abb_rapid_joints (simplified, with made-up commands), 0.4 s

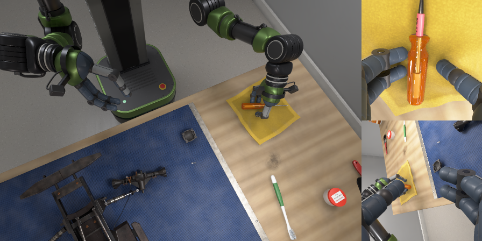R joints 17 10 130 78 -74 122, 573 -163 227, 65 53 -55, -15 -62 -77, 40, tips 0 -29 145, 12 28 147, -12 28 147. L joints 8 30 87 20 -81 152, 686 265 16, 0 0 -100, 91 -40 0, 33, tips 0 25 145, 12 -24 146, -12 -24 146. Torso joints 546. Camera 847 -165 722, -30 21 -93, 44 90 6
T_ROB_R: MoveAbsJ [17.2,9.5,130.0,78.1,-74.4,121.5], v10, fine, tool0;
T_ROB_R: g_MoveTo 39.7;
T_ROB_R: Set_thumb [0.0,-28.8,145.4];
T_ROB_R: Set_index [11.5,27.8,146.6];
T_ROB_R: Set_middle [-11.5,28.1,146.7];
T_ROB_L: MoveAbsJ [7.7,30.0,86.9,19.8,-81.5,151.8], v10, fine, tool0;
T_ROB_L: g_MoveTo 32.5;
T_ROB_L: Set_thumb [0.0,25.5,145.0];
T_ROB_L: Set_index [11.5,-23.8,146.0];
T_ROB_L: Set_middle [-11.5,-24.4,146.0];
Set_torso [545.7];

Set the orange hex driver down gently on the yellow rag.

T_ROB_R: g_MoveTo 39.5;
T_ROB_R: Set_thumb [0.0,-28.6,145.8];
T_ROB_R: Set_index [11.5,27.8,146.7];
T_ROB_R: Set_middle [-11.5,28.2,146.7];
T_ROB_L: MoveAbsJ [7.7,30.0,86.9,19.8,-81.4,151.8], v10, fine, tool0;
T_ROB_L: g_MoveTo 51.6;
T_ROB_L: Set_thumb [0.0,34.5,145.3];
T_ROB_L: Set_index [11.5,-31.9,146.2];
T_ROB_L: Set_middle [-11.5,-32.4,146.2];
